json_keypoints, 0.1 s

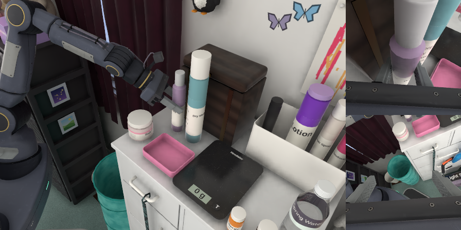R 278 -122 265, 43 55 -72, 54 -79 -27, 110. L 639 147 103, 80 -19 -57, -23 -97 0, 39. Camera 583 -484 609, 4 75 -66, 100 -3 2
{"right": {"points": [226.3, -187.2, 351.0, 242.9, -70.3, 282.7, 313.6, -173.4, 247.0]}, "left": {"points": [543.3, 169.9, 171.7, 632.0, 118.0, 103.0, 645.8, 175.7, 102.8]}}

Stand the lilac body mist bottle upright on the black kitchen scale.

{"right": {"points": [226.1, -187.3, 350.9, 242.8, -70.3, 282.7, 313.5, -173.4, 247.0]}, "left": {"points": [542.5, 169.2, 172.8, 632.4, 122.0, 104.1, 643.9, 170.1, 103.9]}}
